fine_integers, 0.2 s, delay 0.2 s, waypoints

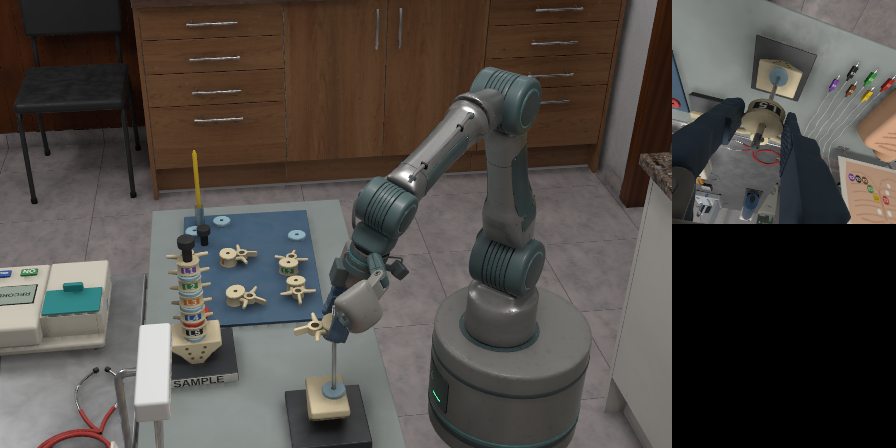R 437 336 1077, 30 0 -95, 1 100 0, 49. Base. Camera 614 1538 2044, -12 -84 -53, -99 14 0
43727,33621,107725,98,28336,-2,4874,0,0,0

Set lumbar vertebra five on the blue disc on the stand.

43718,33672,101895,95,28336,8,3901,0,-99,0
